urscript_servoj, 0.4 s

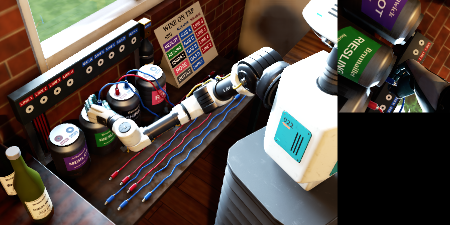R joints -10 38 80 -51 -72 22, 298 -658 221, -44 -89 -13, 90 -44 1, 17, tips 15 31 124, 21 63 125, 4 63 125, -12 63 122, -28 64 109. Torso joints 452. Base. Camera 608 303 1187, -38 -58 -72, -85 53 1
servoj([-0.1794, 0.6592, 1.3978, -0.8831, -1.2504, 0.3859])
rq_move(209)
set_thumb([0.015, 0.031, 0.124])
set_index([0.021, 0.063, 0.125])
set_middle([0.004, 0.063, 0.125])
set_ring([-0.012, 0.063, 0.122])
set_little([-0.028, 0.064, 0.109])
set_torso([0.452])
set_base([0.000, 0.000, 0.0000])

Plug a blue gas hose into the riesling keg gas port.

servoj([-0.1513, 0.6255, 1.3008, -1.0314, -1.2351, 0.4336])
rq_move(201)
set_thumb([0.015, 0.029, 0.124])
set_index([0.021, 0.064, 0.125])
set_middle([0.004, 0.064, 0.125])
set_ring([-0.012, 0.064, 0.122])
set_little([-0.028, 0.067, 0.109])
set_base([0.000, 0.000, 0.0002])
